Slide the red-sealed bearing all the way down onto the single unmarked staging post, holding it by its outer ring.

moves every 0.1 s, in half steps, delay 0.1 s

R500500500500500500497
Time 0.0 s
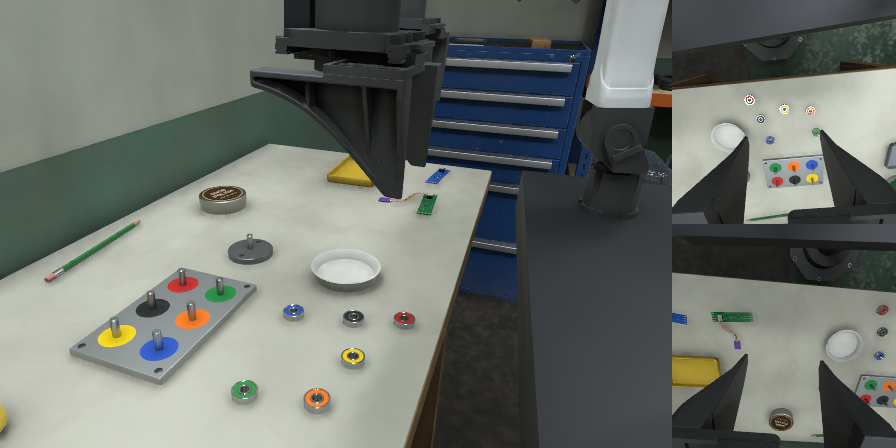C525 R529531406499600500462500408075 L513530336498600499464499407075

R497502490501500502500 L500500492
R496508476502500506492 L499500482
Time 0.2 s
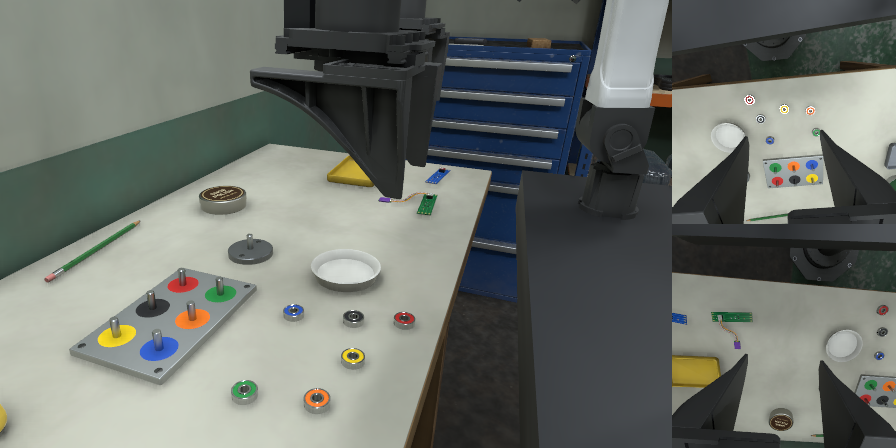C525 R529531406499600500462500408072 L513530335498600499464498407075

R491516453505498509500 L498498463
R483526430507500517494 L495494445
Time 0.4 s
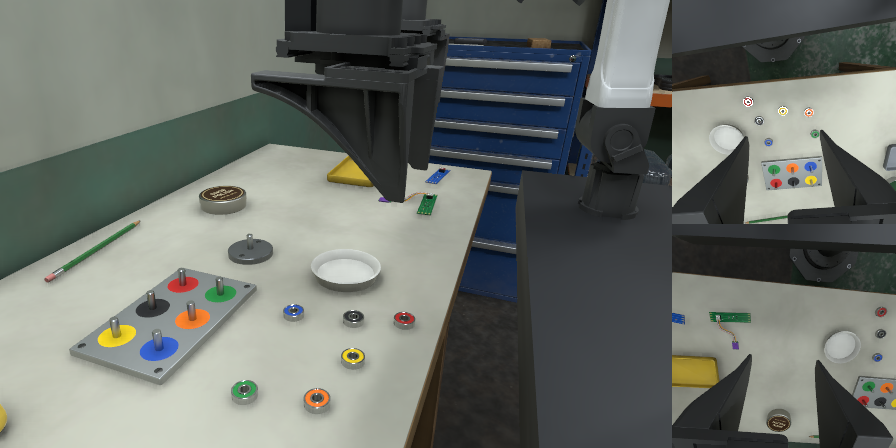C525 R530532404499600500464500407067 L514531333498600498464498407075

R473538410508502523500 L494490425
R464550394509504526494 L495488408
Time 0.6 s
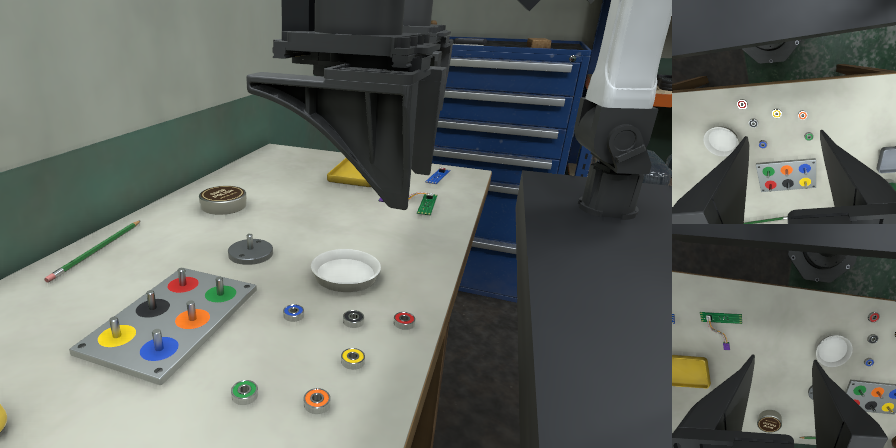C525 R530534397496600502467500406061 L513530328498600498465498406075

R457560383510506528500 L495488400
R452568378510508530494 L496488402
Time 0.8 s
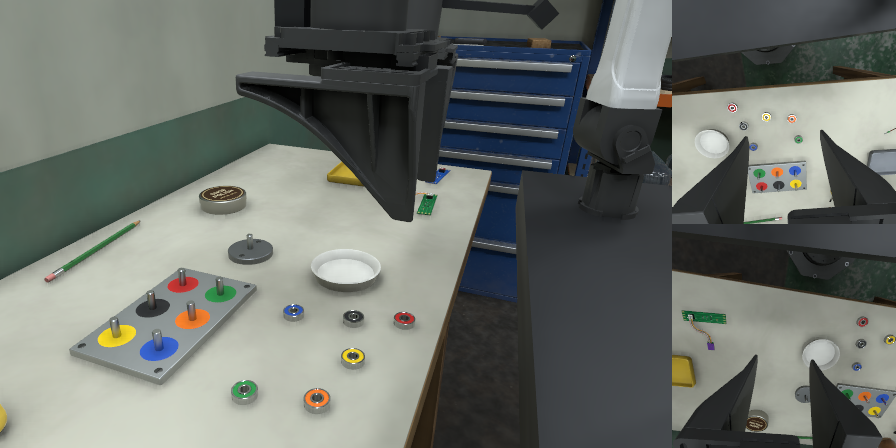C525 R529538388492600503470501405055 L513529320498600498466498406075

R448574379510510535500 L496490416
R447580382510512535494 L496492433
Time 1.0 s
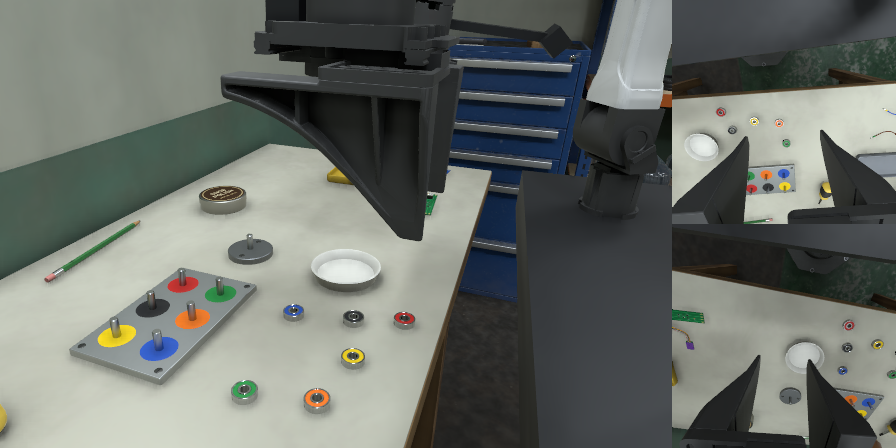C525 R528543379487599506471502404049 L513528313498600498466498406075

R445586384508512537500 L496496449
R444590389508512537497 L499498465
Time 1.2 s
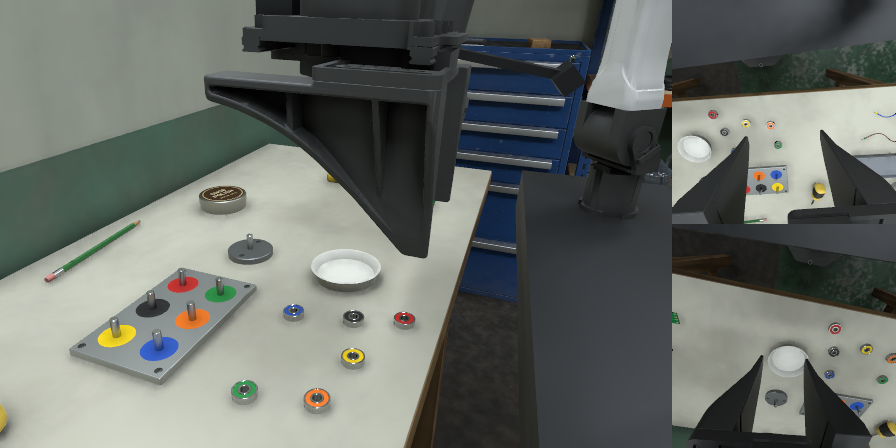C525 R526550370481598508472503404043 L513527308498600499466498406075

R447590398506510536500 L500498479
R449586412505510534500
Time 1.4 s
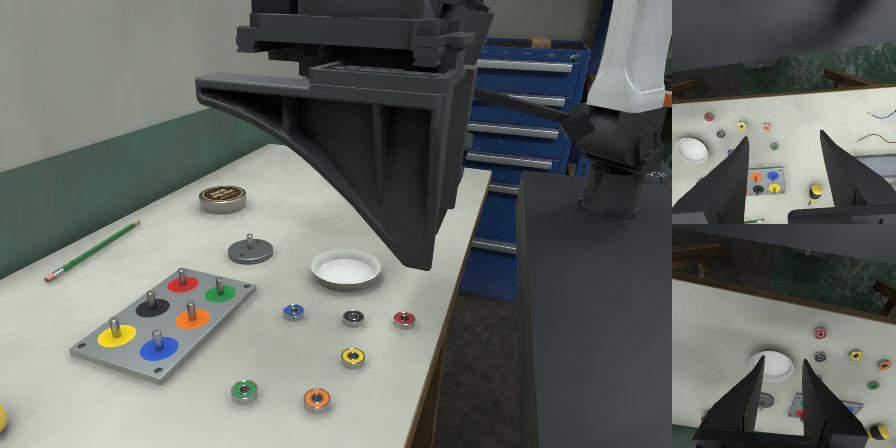C525 R525557362476596511472504404040 L513527306498600499465498406075

R455576434503508532500
R460564451502508529500
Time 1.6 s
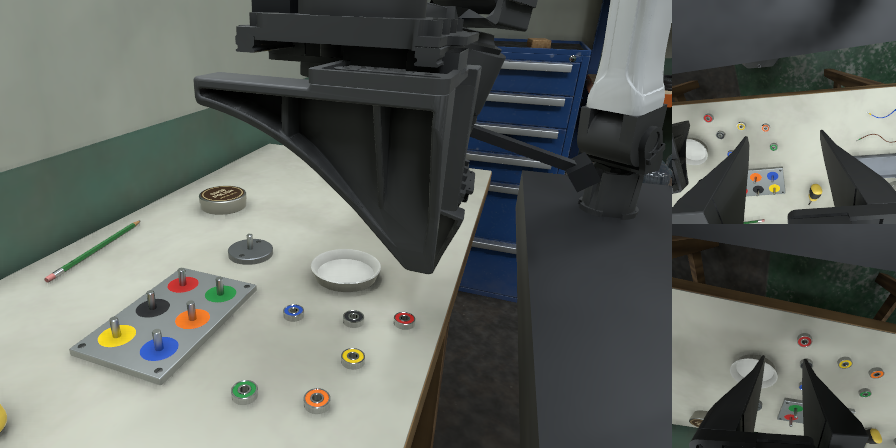C525 R523564357471595513472504404040 L513527306498600499464498407075

R469548469
R472532481498506517497
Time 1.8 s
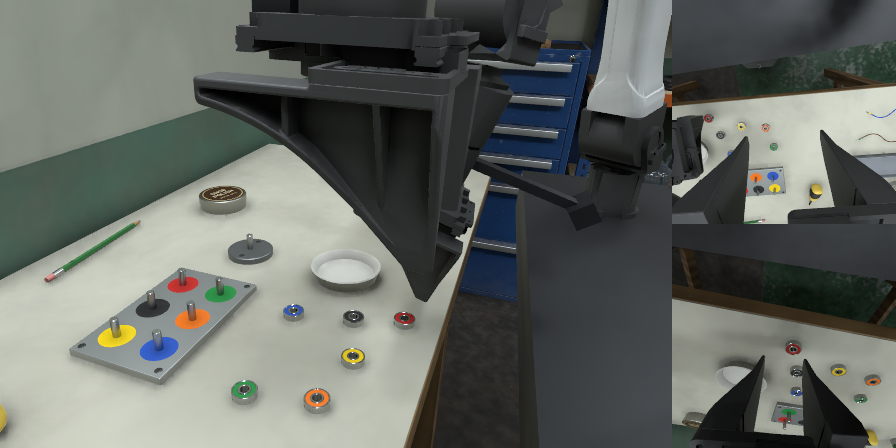C525 R522568354467593513471503404040 L513527306498600499464498407075

R478520489 L501500498
hold
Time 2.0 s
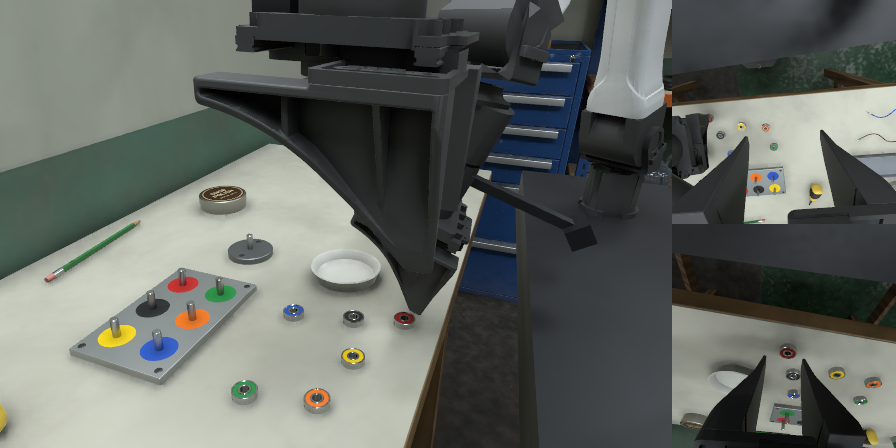C525 R520570354464592514469502405037 L513527306498600499464498407075

hold
hold
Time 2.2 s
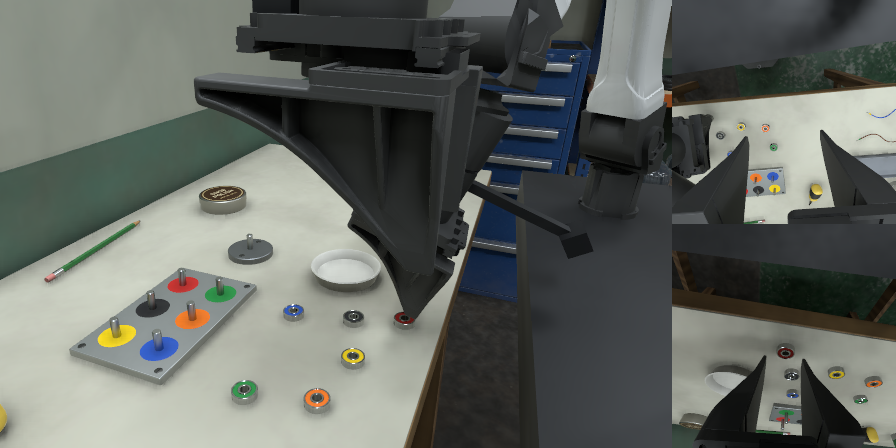C525 R520570354463592513469501405037 L513527306498600499464498407075

hold
hold
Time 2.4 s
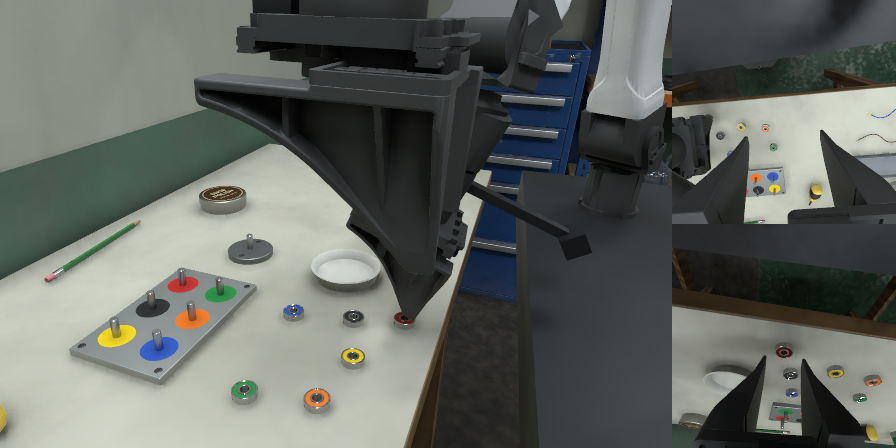C525 R519570353463592513469501405037 L513527306498600499464498407075

hold
R491510505501504504500
R485518506499504504500
R485526506
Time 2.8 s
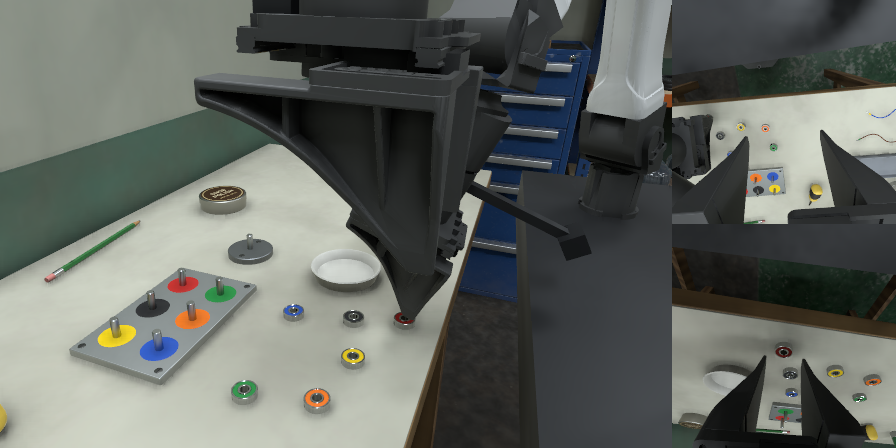C525 R519571353463592513469501405037 L513527306498600499464498407075

R485528504497504505497
R485524500
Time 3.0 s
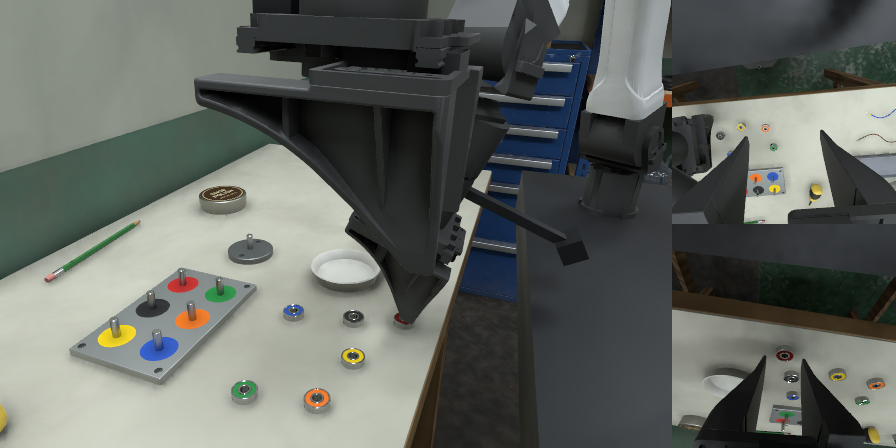C525 R519573354463592513468501405037 L513527306498600499464498407075

R487518497
hold
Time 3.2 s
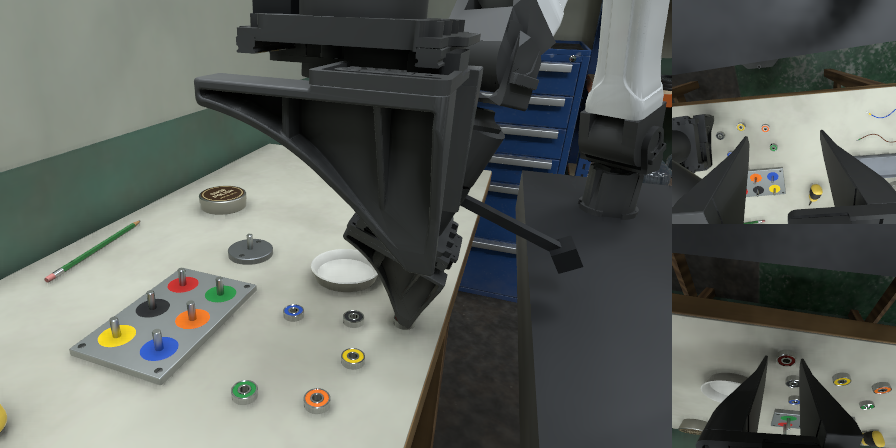C525 R518575354463592513468501405034 L513527306498600499464498407075

hold
hold
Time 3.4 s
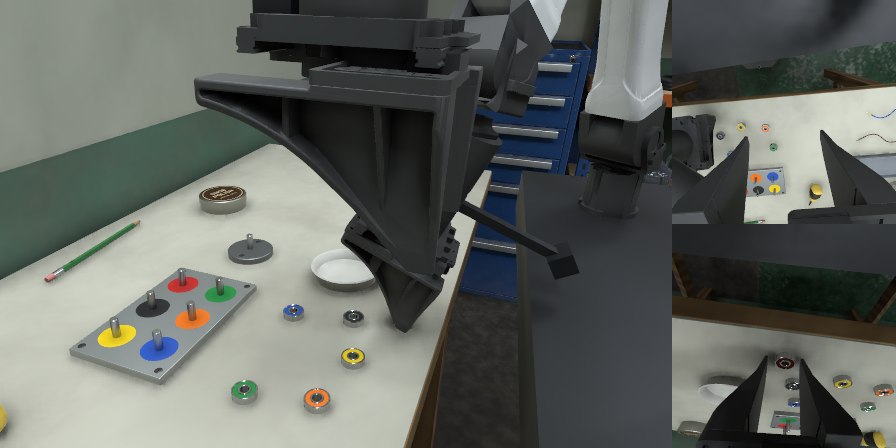C525 R518575354462592513467500405034 L513527306498600499464498407075

R496504501501500502493
hold
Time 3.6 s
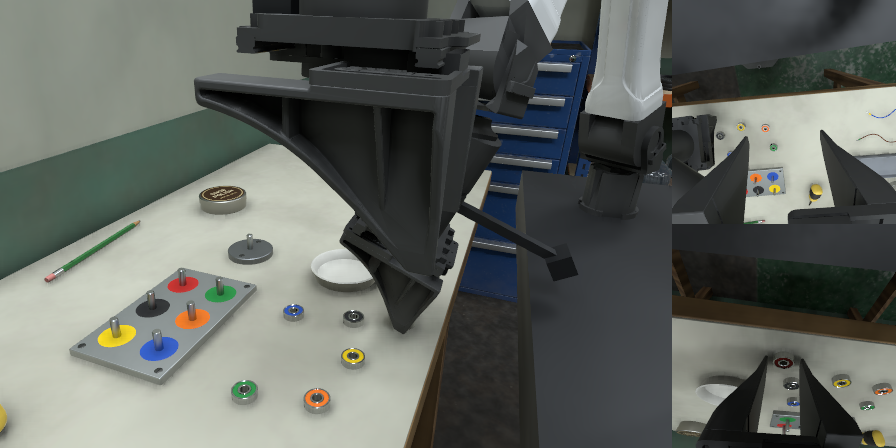C525 R518575354461591513467499405032 L513527306498600499464498407075

R498504501500500500473
R496502501
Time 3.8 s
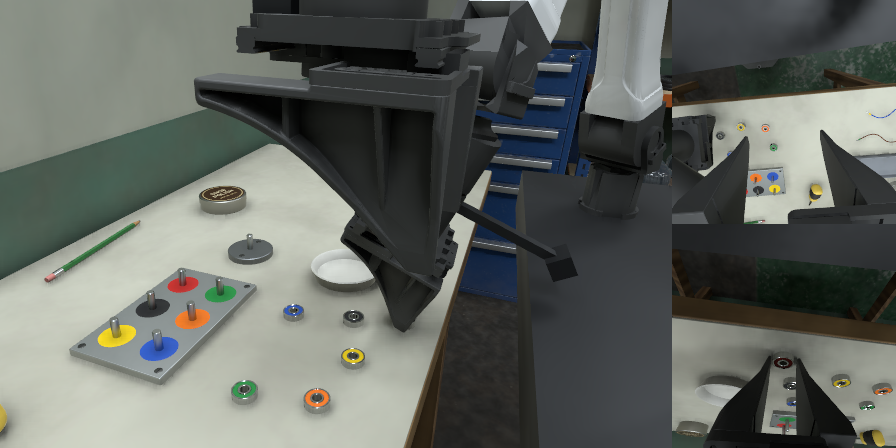C525 R518576354461591513467500405021 L513527306498600499464498407075

hold
hold
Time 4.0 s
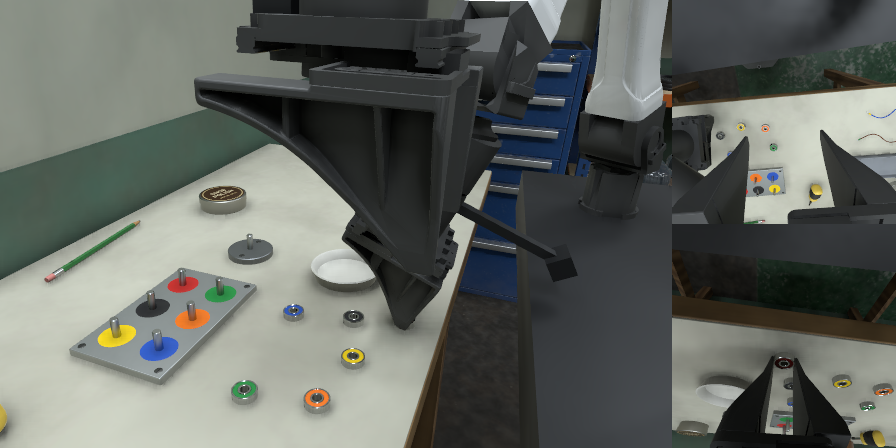C525 R517576354461591513467500405021 L513527306498600499464498407075

hold
hold
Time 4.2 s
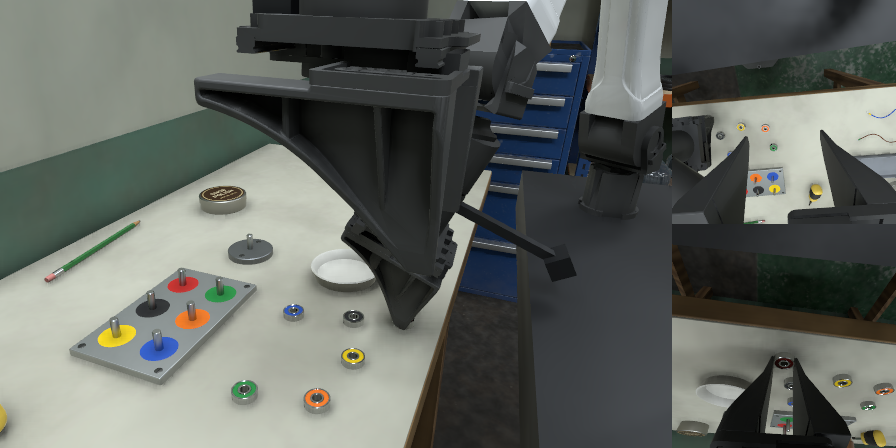C525 R517576354461591513467499406021 L513527306498600499464498407075

R496486501500498500500
R493468504500494500500
R478446517501490502500
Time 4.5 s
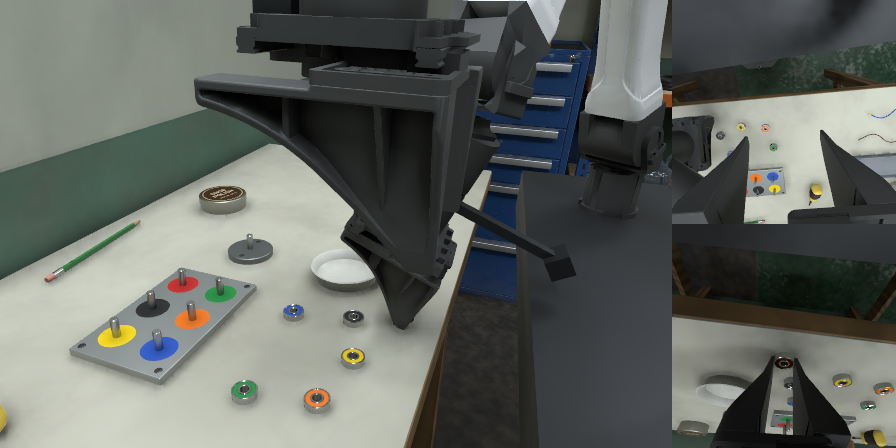C525 R517575354461591513467499406021 L513527306498600499464498407075

R461432531500484500500
R436430553501480498500
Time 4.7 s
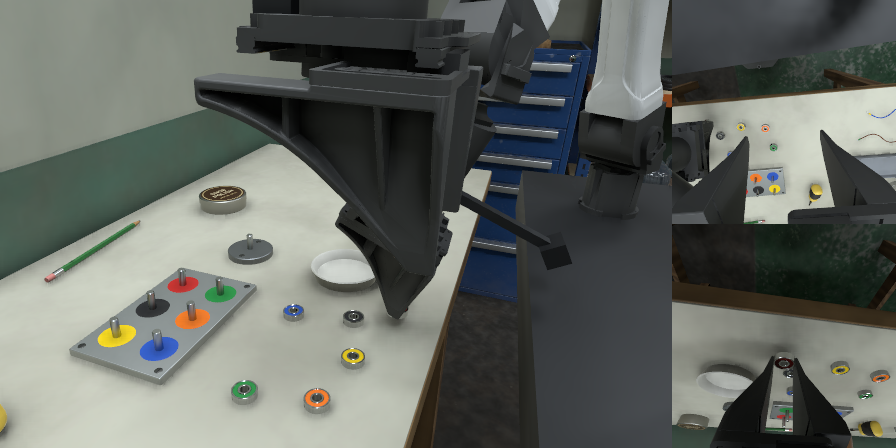C525 R514570355459590511468497405021 L513527306498600499464498407075

R418436570503474495500
R404450580505472495500
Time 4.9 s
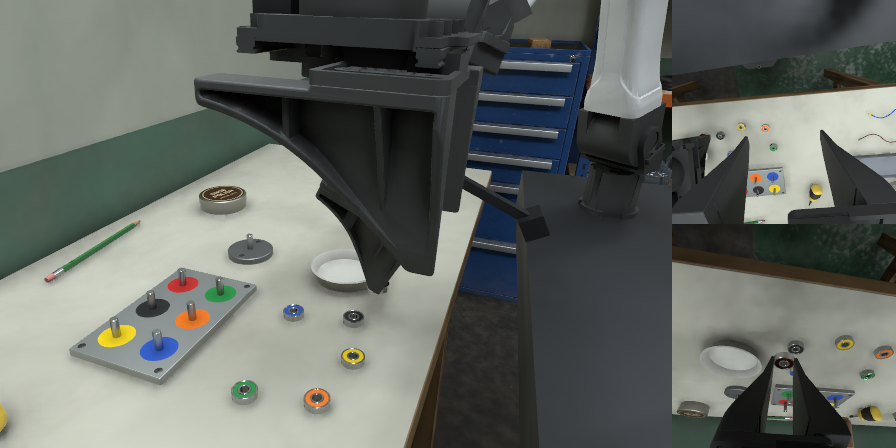C525 R507564360458590510470497405021 L513527306498600499464498407075

R399468586505468495500
R398486588504466493500
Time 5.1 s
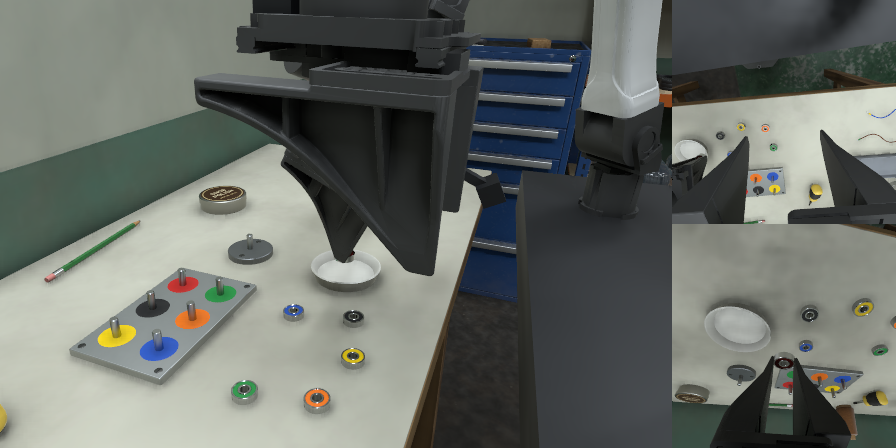C525 R500561365457590509472497404021 L513527306498600499464498407075

R397498586504466493500
R402508581502466493500
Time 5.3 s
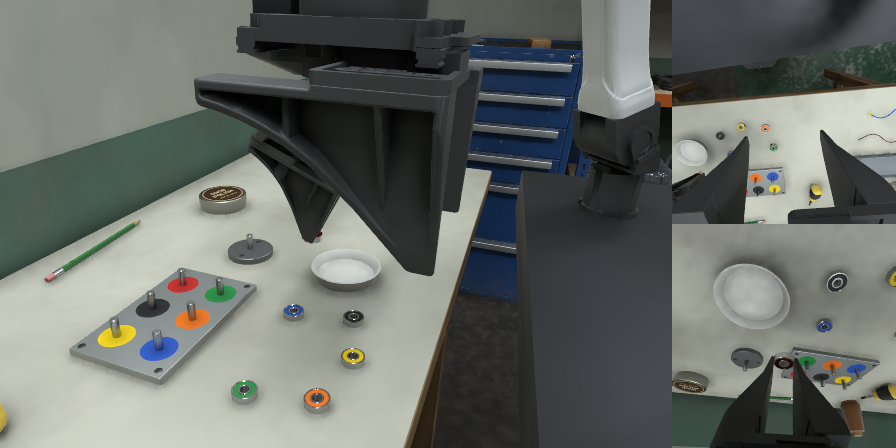C525 R489559373457590508478498402021 L513527306498600499464498407075

R412514574501466496500
R429520565501468496500
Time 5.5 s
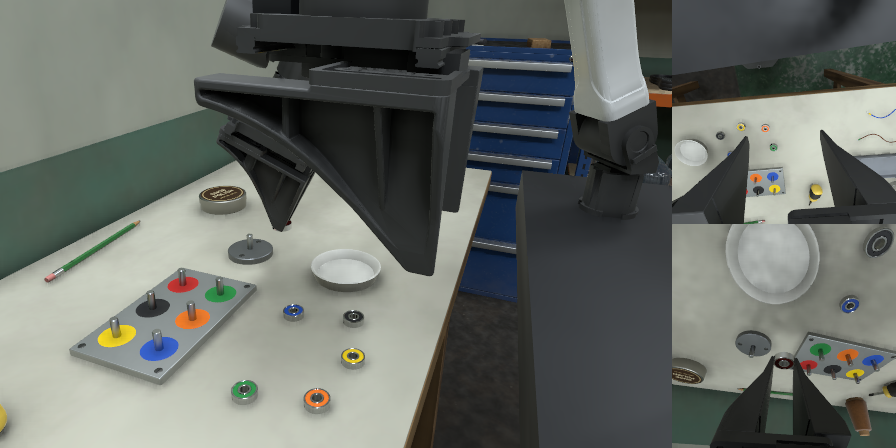C525 R481560380457590506483499401021 L513527306498600499464498407075

R445524557501470496500
R462530544501474496500
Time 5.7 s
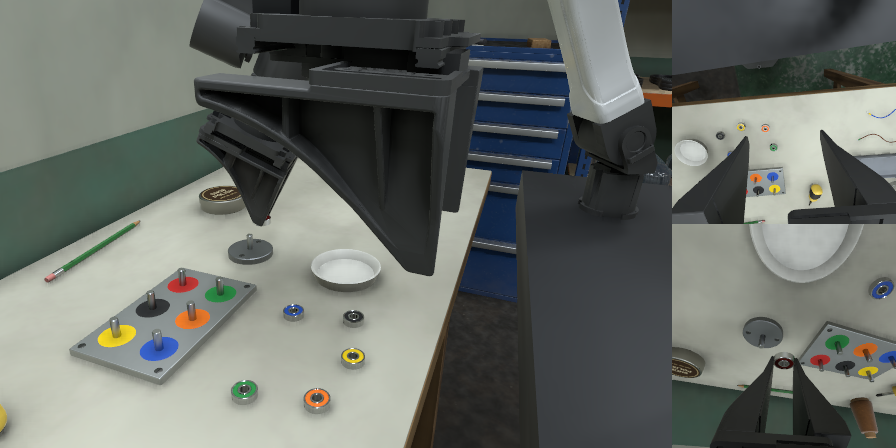C525 R475561385457590504489499401021 L513527306498600499464498407075

R478534533
R491530521499484496500
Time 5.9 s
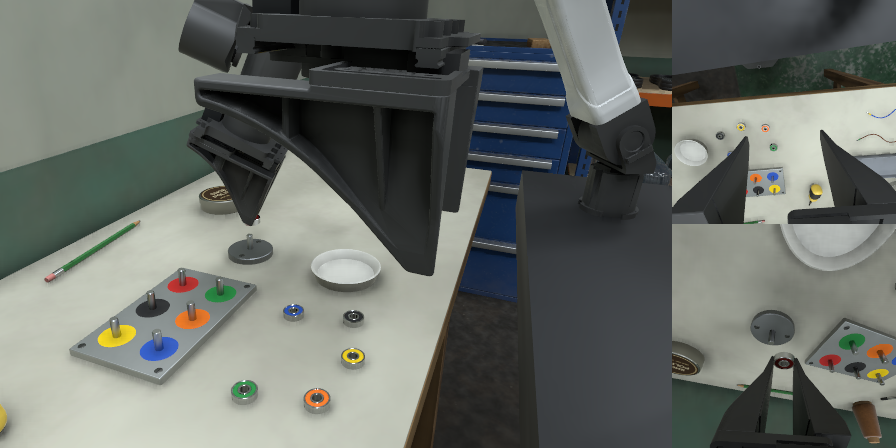C525 R473564388459591503493500400021 L513527306498600499464498407075

R493524512
hold
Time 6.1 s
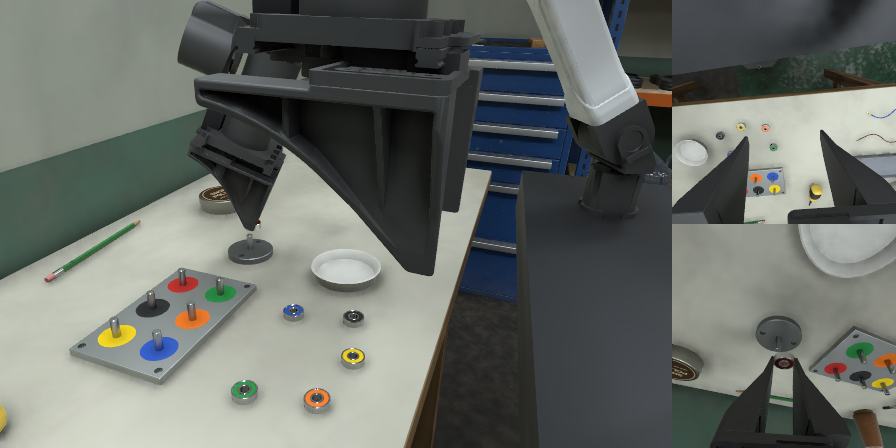C525 R473566389460592501496500400021 L513527306498600499464498407075

hold
hold
